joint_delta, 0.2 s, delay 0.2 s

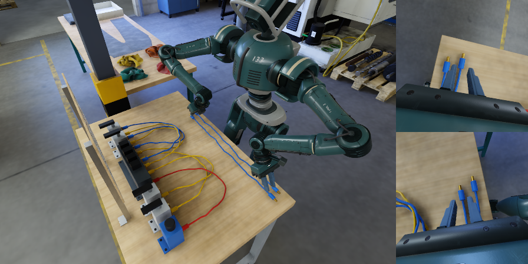R joints 83 30 -117 126 -107 99 10, 283 -195 55, -1 -50 -87, -100 -1 2, 25. L joints 87 71 -124 132 -128 92 -21, 286 383 55, 1 50 -86, 100 -1 0, 25. Torso joints 473. Base. Camera 796 648 870, -38 -60 -70, -83 55 -2

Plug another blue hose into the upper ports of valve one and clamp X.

R469523464473440461480500 L432503511453450453490500 T501 B500500500
